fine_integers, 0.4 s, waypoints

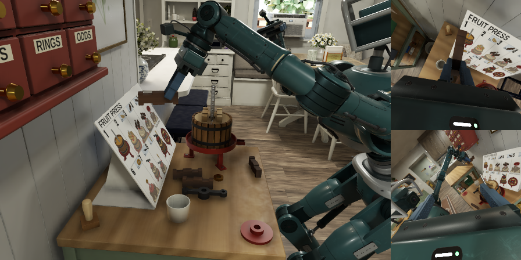R 325 -322 446, 30 95 -7, 86 -30 -41, 110. L 641 259 343, 49 12 -86, 23 -97 0, 19. Base. Camera 520 965 550, 7 -92 -40, -100 -8 2
32537,-32236,44572,-16092,-7190,-10931,11000,64128,25857,34326,-29541,-3465,-7961,1929,0,0,0

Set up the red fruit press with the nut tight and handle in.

32525,-32266,44581,-16089,-7188,-10933,11000,58667,17171,45226,-29782,-2503,-7990,48,4,-2,-1
